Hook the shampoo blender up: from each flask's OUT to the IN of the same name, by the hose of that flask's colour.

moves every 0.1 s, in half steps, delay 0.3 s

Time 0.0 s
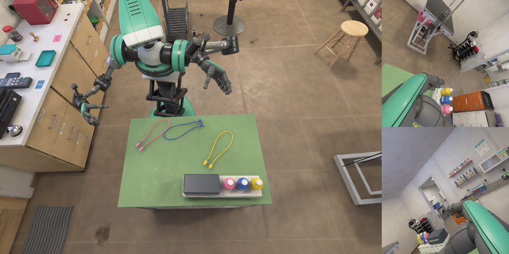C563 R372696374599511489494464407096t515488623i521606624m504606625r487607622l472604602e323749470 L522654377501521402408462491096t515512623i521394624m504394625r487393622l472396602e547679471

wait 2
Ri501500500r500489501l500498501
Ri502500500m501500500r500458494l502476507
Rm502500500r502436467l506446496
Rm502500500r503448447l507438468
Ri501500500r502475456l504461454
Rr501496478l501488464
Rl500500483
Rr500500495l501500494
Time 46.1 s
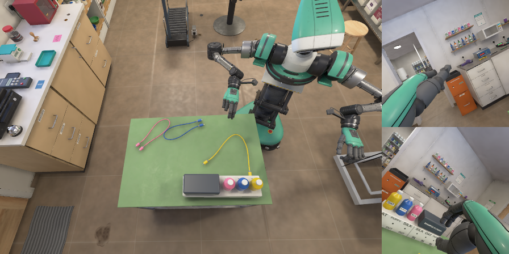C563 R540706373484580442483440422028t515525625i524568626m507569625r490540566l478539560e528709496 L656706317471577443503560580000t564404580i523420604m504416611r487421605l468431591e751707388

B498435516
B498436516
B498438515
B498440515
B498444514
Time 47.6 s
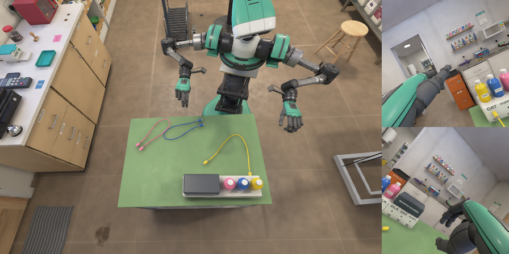C563 R481706392493580440493440421028t515525625i524568626m507569625r490540566l478539560e451709512 L604706352480577440491560579000t564404580i523420604m504416611r487421605l468431591e687707437

hold
hold
hold
hold
hold
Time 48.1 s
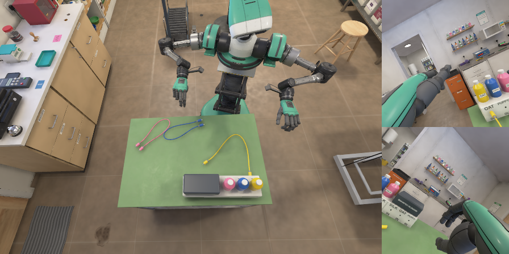C563 R479706392493580440494440420028t515525625i524568626m507569625r490540566l478539560e446709513 L602706353480577439491560579000t564404580i523420604m504416611r487421605l468431591e683707440

hold
hold
hold
R500510500e499516496 L500510500e497518496
R500526498e499540492 L498526498e495542493
R499546496502500500500e498560488 L497546496502500500500e494564489
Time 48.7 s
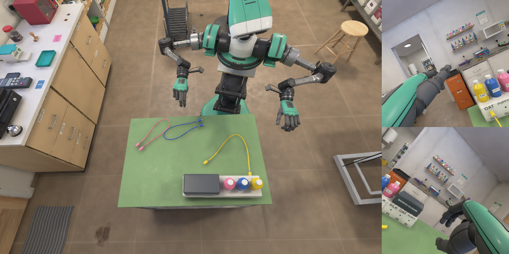C563 R479706392493580440494440420028t515525625i524568626m507569625r490540566l478539560e446709513 L602706353480577439491560579000t564404580i523420604m504416611r487421605l468431591e683707440

R499554494e497564490 L499554494e496570488
R499560496e497570490 L499560496e497574490
R498550500e497564492 L500550500500500500500e499566490
R500542502500500500500e495558491 L500542502e496560488
R500544502e495558491 L500542502e498562488
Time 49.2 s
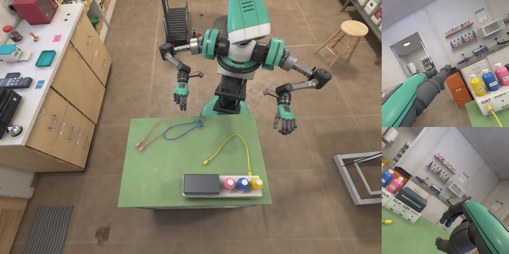C563 R479716391493580441494440420028t515525625i524568626m507569625r490540566l478539560e446719511 L602716352480578440491559580000t564404580i523420604m504416611r487421605l468431591e682718438

R500546500e494560489 L500546500e496566486
R500544500e494560489 L500544498e496568486
R500542500e494560489 L500542500e496568486
R502540502e494560489 L500538502e494568485
R501534504e494562487 L501534504e494570483
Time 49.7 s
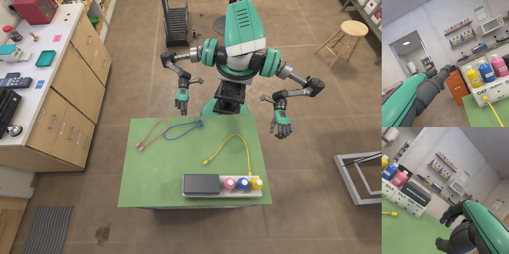C563 R479729391493580441494441420028t515525625i524568626m507569625r490540566l478539560e444735509 L602729352480578440491559580000t564404580i523420604m504416611r487421605l468431591e682735436

R501522504e495562480 L501522504498500500500e489572477
R501506504498500500500e498546482 L501508506e485558482
R501494504e501522490 L503496504e488530489
hold
hold
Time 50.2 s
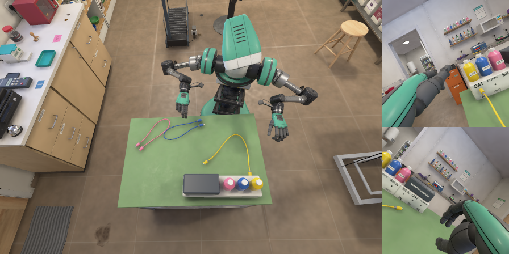C563 R479737392493580441494440420028t515525625i524568626m507569625r490540566l478539560e443750505 L602737353480577440491560580000t564404580i523420604m504416611r487421605l468431591e680753431

hold
R502512500506496499500
R504520503512492498500
R509528507520486499500
R512536511528482498500
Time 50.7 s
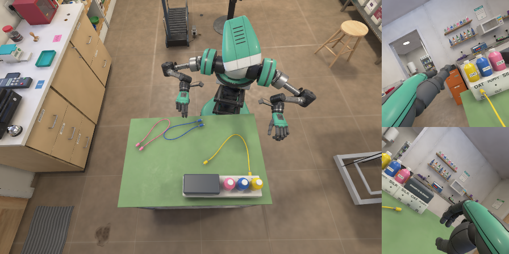C563 R479736392493580440494440420028t515525625i524568626m507569625r490540566l478539560e443753504 L602736353480577440491560580000t564404580i523420604m504416611r487421605l468431591e679757430

R513540510532480498500
R513542510532480496500
R513540510530478496500
R513540510530478498500
R513540510530480498500
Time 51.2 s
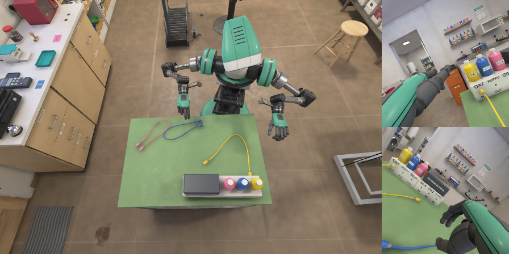C563 R482744395501590456504456410028t515525625i524568626m507569625r490540566l478539560e443753503 L602736353480577440491560580000t564404580i523420604m504416611r487421605l468431591e679757430

R513542510530480498500
R513542510530480496500
R513540510528482496500
R512536511520486499500
R511530509512492500500
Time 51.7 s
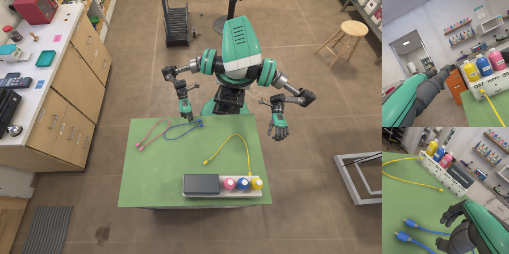C563 R486756399510598484522483404028t515525625i524568626m507569625r490540566l478539560e444756496 L602737353480577440491560580000t564404580i523420604m504416611r487421605l468431591e679757430

R507518505506496499500
hold
hold
hold
R506512501
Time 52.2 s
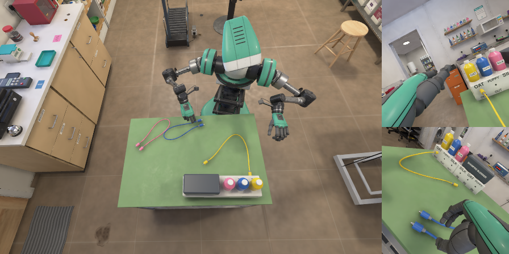C563 R488763401512599498531495405028t515525625i524568626m507569625r490540566l478539560e445758492 L602737353480577440491560580000t564404580i523420604m504416611r487421605l468431591e679757430

R513524504
R519542506
R523548507500502500500
R519548506500502500500
R513538504
R506526503
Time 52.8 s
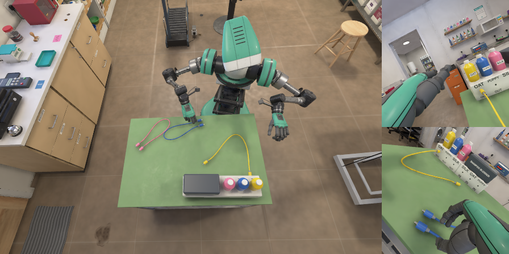C563 R491768402512599498531495405028t515525625i524568626m507569625r490540566l478539560e445759494 L602737353480577440491560580000t564404580i523420604m504416611r487421605l468431591e679757430

R502516502
R500508500
hold
hold
Rt500503500i500496500m500497500
